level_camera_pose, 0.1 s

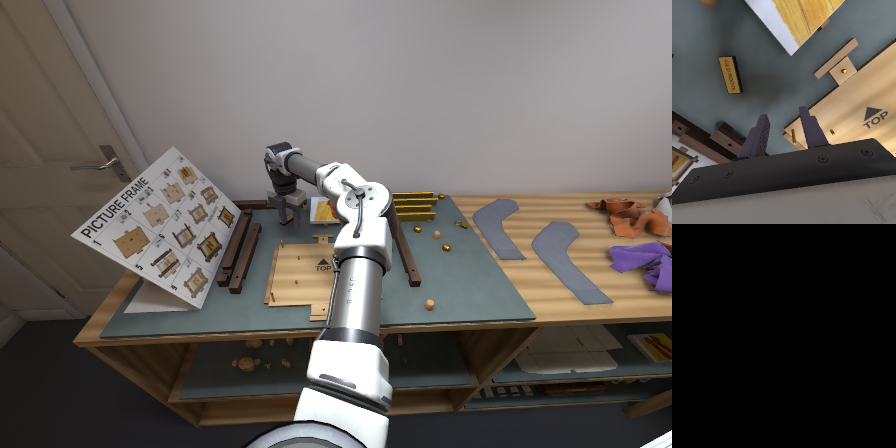R -146 509 628, 1 100 -1, 88 -1 -47, 42. Base. Camera 1430, 0 64 77, 100 0 0
R463627407501600499588499453042 B500500500

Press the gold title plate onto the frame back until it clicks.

B506514492
